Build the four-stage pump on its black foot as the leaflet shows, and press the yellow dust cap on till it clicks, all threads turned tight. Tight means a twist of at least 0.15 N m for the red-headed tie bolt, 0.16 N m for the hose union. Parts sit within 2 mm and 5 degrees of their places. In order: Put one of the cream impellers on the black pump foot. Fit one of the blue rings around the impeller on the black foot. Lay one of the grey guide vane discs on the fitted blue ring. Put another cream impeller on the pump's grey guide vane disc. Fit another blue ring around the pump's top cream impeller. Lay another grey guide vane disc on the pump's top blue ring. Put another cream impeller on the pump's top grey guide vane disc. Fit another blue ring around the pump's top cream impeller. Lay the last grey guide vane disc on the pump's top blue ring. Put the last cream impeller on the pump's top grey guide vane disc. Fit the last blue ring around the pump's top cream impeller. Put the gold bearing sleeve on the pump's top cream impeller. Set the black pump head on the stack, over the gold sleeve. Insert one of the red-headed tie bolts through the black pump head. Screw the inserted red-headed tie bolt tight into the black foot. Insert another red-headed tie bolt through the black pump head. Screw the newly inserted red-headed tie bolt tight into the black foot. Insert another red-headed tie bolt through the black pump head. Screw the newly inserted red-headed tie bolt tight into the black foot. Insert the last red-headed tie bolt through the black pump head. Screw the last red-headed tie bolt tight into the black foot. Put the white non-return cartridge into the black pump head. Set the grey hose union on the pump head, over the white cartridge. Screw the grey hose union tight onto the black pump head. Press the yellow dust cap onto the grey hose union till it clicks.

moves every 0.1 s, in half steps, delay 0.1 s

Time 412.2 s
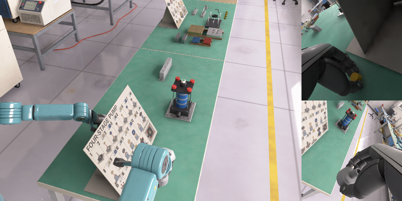C538 R509665372501600500544500590033t514522624i525571626m506570625e471642288 L444741492500600500432500426018t515472624i524441625m506438625e359676454

R497500501499496502500 L500494500t500494499i500501499m500502499
R485500508499482502500 L500482500t501490498i499502499m500503499
R470498518500464500500 L497466501t500491498
R457498527500446500500 L485444503500504500500i499504499m500505499
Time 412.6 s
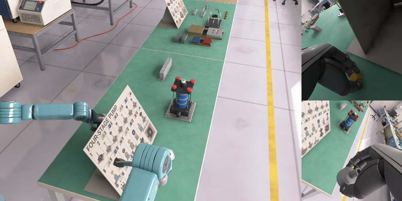C538 R507665373500600500535500594033t514522624i525571626m506570625e472642290 L444738492500600500432500426015t516470624i524442625m506438625e358675456

R449498532502434501500 L467426508500506500500t500491498i499506498m500506498e448484548
R443498536502430501500t504518496i498490498m500492497 L440418516500510500500t500490497m500507497
R443498536500430500500 L417414520499514502500t501487497i499506498m500507497
R443498536500428500500e515504557 L407412524499516502500t501485496i499506498m499508497
